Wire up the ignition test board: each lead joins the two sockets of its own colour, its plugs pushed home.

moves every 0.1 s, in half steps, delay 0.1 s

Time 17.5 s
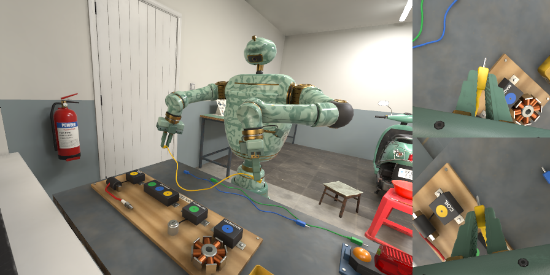C514 R455566456474596509589520541012e458517523 L544566389514597479484481403012e608512405

R468476490476528494500 L403476536499476524500
R465482490476526496500 L403482536498476525500
R465488490475526498500 L403488536498476525500
R467494488475526498500 L403494533498476525500
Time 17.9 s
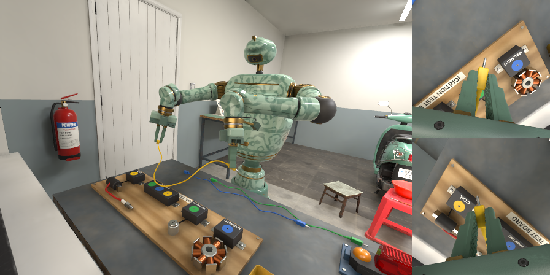C514 R449561454479598496596521519012e455516528 L523561396501598480506480402012e595510407

R467502488475526495500 L403500531497476528500
R466506487475526495500 L406508528497476528500
R467514486475526495500 L410516526498476525500
R469520484475526495500 L414522522498476525500
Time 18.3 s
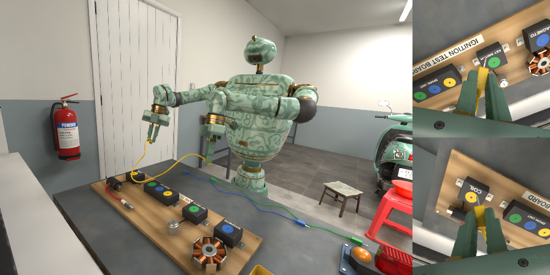C514 R441561451480596483598519496012e454518533 L503561403487597477527482405012e583512413

R467528486476528496500 L419530518498474525500
R468534483476528496500 L425536513496474527500
R471542480473526496500 L434544508496476527500
R473550480473526496500 L440550503497476528500
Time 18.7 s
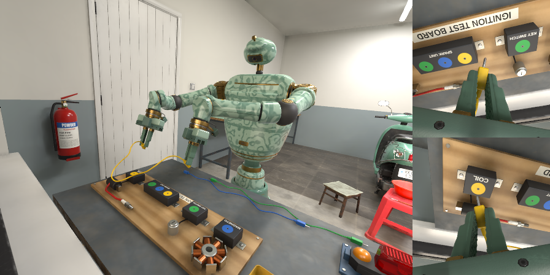C514 R434567448479593470596513474012e454523536 L485567407475593473547487413012e572516421

R475556479475526498500 L449558495498476525500
R479560478476526496500 L460562489498476525500
R485552482482520497500 L474554488498482520500
R491536489487514497500 L487538490497488513500
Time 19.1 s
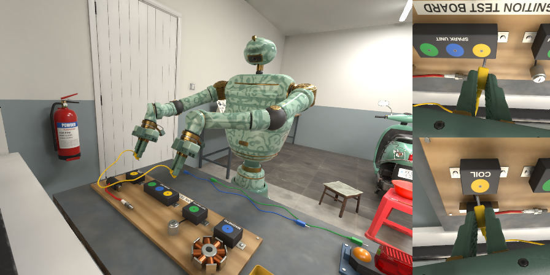C514 R429578443475587458589504454012e457531537 L474578406464587466563496423012e566523429

R498516494 L496520495498494507500
R502504499497502500500
hold
hold
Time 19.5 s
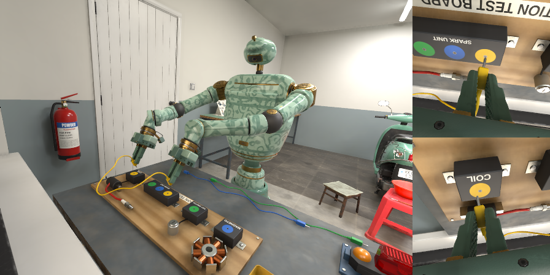C514 R427583442473585455586500448012e458534537 L472583405460584463568500426012e565526431

hold
hold
hold
R501498502
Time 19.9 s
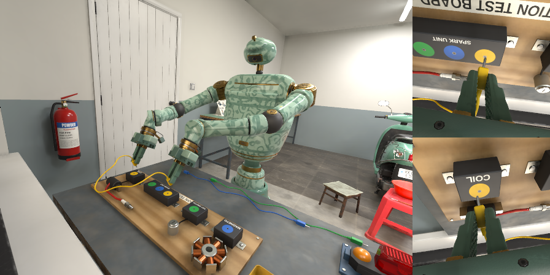C514 R427583442473585455586500449012e458534537 L472584405461584463567500426012e565526431

hold
hold
hold
hold
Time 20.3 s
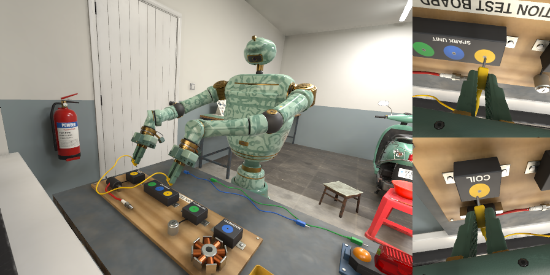C514 R427583442473585455586500449012e458534537 L472584405461584463567500426012e565526431

hold
hold
R500502497489500506500 L499500496492500509500
R498504494480500511500 L496500493486500517500
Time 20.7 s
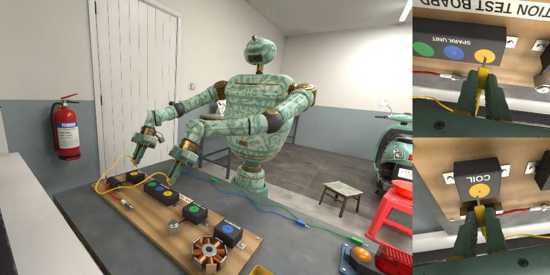C514 R427583442473585454586500449012e458534537 L472583405460584463567500426012e565526431

R498508494473500517500 L495504491479500522500
R498508494470500520500 L494504492475500526500
R500510497467500520500 L496508495475500529500e526526491
R502510499467500520500 L499506498475500529500e525528495
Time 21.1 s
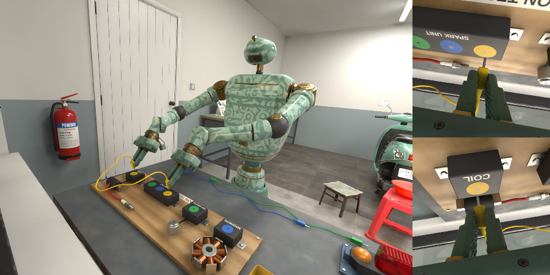C514 R427585440463571439586500449012e459539544 L471585403447569451568499426012e570530428

R503508500473500517500 L501506502479500525500
R504506502479500512500 L501504504483500520500
R503504500488500507500 L501504502
R501502502 L501500502495502504500
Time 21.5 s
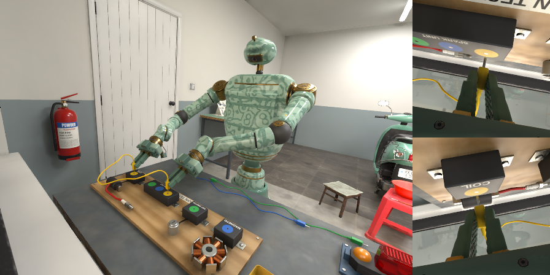C514 R427587440457554428586500449012e463546550 L471586403437553442568500426012e574536428

hold
L502500499500500500500
L500500500
hold
